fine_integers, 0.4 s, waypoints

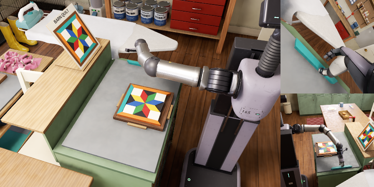R -308 -583 912, 0 0 -100, -100 3 0, 32, tips 12 17 104, 20 62 105, 5 62 105, -8 34 56. Base. Camera 863 -273 1846, -67 -19 -71, -27 96 0
-30784,-58282,91154,21855,-22566,-1,3233,1220,1692,10397,2039,6189,10526,539,6181,10514,-828,3366,5551,0,0,0

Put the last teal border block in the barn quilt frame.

-30897,-58342,87974,21846,-22575,3,3226,1232,1668,10399,2037,6194,10524,537,6187,10510,-827,3366,5562,-2,-14,0
